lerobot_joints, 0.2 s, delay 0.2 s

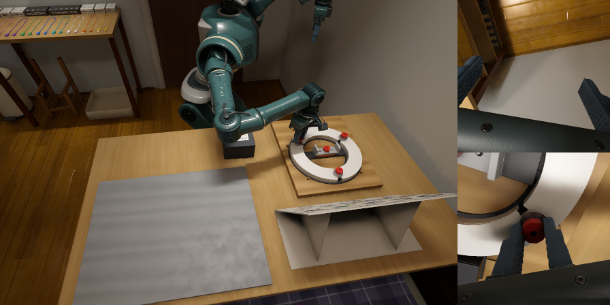R joints 66 69 -60 112 -95 100 75, 408 -337 72, 0 0 -100, -58 -82 0, 23. L joints 126 40 -96 106 -59 99 -114, 389 151 265, 0 0 -100, 0 100 0, 110. Torso joints 258. Base. Camera 321 -1083 792, -16 63 -76, 96 27 1
{"right_j1.pos": 65.6, "right_j2.pos": 69.3, "right_j3.pos": -59.8, "right_j4.pos": 112.2, "right_j5.pos": -95.2, "right_j6.pos": 99.9, "right_j7.pos": 75.4, "right_grip.pos": 21, "left_j1.pos": 125.6, "left_j2.pos": 40.1, "left_j3.pos": -96.3, "left_j4.pos": 105.5, "left_j5.pos": -59.3, "left_j6.pos": 98.8, "left_j7.pos": -113.6, "left_grip.pos": 100, "t1.pos": 258.4, "forward.pos": 0.0, "left.pos": 0.0, "turn_left.pos": 0.0}

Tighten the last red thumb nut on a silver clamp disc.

{"right_j1.pos": 67.3, "right_j2.pos": 69.5, "right_j3.pos": -61.5, "right_j4.pos": 112.0, "right_j5.pos": -94.6, "right_j6.pos": 99.9, "right_j7.pos": 129.1, "right_grip.pos": 0, "left_j1.pos": 125.8, "left_j2.pos": 40.1, "left_j3.pos": -96.2, "left_j4.pos": 105.4, "left_j5.pos": -59.1, "left_j6.pos": 99.0, "left_j7.pos": -113.7, "left_grip.pos": 100, "t1.pos": 256.8, "forward.pos": -0.1, "left.pos": 0.0, "turn_left.pos": 0.0}
